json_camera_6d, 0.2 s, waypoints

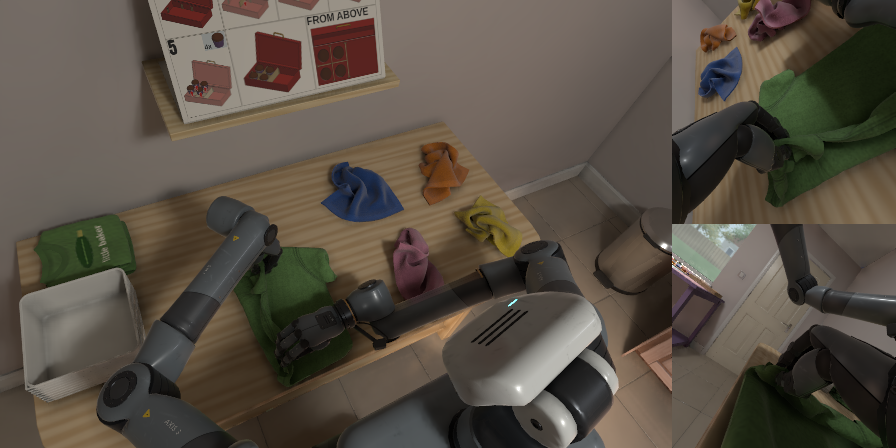R -100 285 951, -66 66 37, -60 -16 -79, 1, tips 17 41 122, 24 58 125, 6 60 125, -13 52 121. L -185 108 1050, -36 66 66, -77 19 -61, 0, tips 17 -47 120, 25 -60 125, 6 -59 124, -13 -53 121. Base. Camera 1757, 10 -58 -81
{"right": {"position": [-0.100, 0.285, 0.951], "rotation": [0.459, 0.738, -0.495, -0.596, -0.157, -0.788], "gripper": 0.001, "thumb": [0.017, 0.041, 0.122], "index": [0.024, 0.058, 0.125], "middle": [0.006, 0.060, 0.125], "ring": [-0.013, 0.052, 0.121]}, "left": {"position": [-0.185, 0.108, 1.050], "rotation": [0.526, 0.727, -0.442, -0.772, 0.191, -0.606], "gripper": 0.000, "thumb": [0.017, -0.047, 0.120], "index": [0.025, -0.060, 0.125], "middle": [0.006, -0.059, 0.124], "ring": [-0.013, -0.053, 0.121]}, "base": [0.000, 0.000, 0.000]}

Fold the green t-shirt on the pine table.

{"right": {"position": [-0.102, 0.285, 0.950], "rotation": [0.459, 0.738, -0.495, -0.596, -0.157, -0.787], "gripper": 0.000, "thumb": [0.022, 0.072, 0.106], "index": [0.022, 0.036, 0.115], "middle": [0.006, 0.047, 0.119], "ring": [-0.013, 0.051, 0.121]}, "left": {"position": [-0.186, 0.108, 1.050], "rotation": [0.526, 0.727, -0.442, -0.773, 0.190, -0.606], "gripper": 0.000, "thumb": [0.022, -0.071, 0.107], "index": [0.023, -0.037, 0.115], "middle": [0.006, -0.049, 0.119], "ring": [-0.013, -0.053, 0.121]}, "base": [0.000, 0.000, 0.000]}
